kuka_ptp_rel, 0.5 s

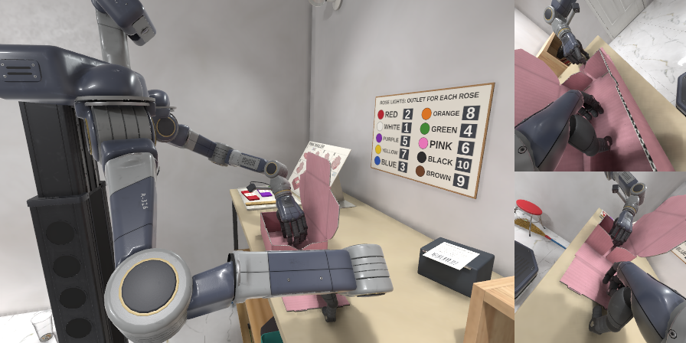R joints 66 53 -81 68 102 -80 -90, 461 -261 3, 3 21 -98, 12 97 21, 29, tips 15 17 107, 16 77 108, 6 44 75, -10 41 66, -21 39 60. L joints 34 64 -95 81 89 -51 -49, 477 20 17, 9 0 -100, -4 100 -1, 46, tips 14 -15 124, 21 -76 125, 4 -78 125, -13 -78 121, -27 -80 109. Torso joints 567. Base. Camera 229 -733 414, 19 96 -21, 98 -20 -2

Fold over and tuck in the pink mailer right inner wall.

R: PTP_REL {A1 -0.84, A2 -0.84, A3 -0.15, A4 2.06, A5 -1.12, A6 1.43, A7 2.42}
R: GRIP(29.1)
R: SET_thumb({thumb_x 1.2, thumb_y -0.7, thumb_z 0.8})
L: PTP_REL {A1 0.04, A2 0.00, A3 0.03, A4 -0.04, A5 0.09, A6 -0.04, A7 -0.10}
L: GRIP(47.5)
L: SET_thumb({thumb_x 1.3, thumb_y -0.8, thumb_z 0.3})
L: SET_index({index_x 1.1, index_y -2.2, index_z 0.5})
SET_base({forward 0.0, left -0.2, turn_left -0.05})
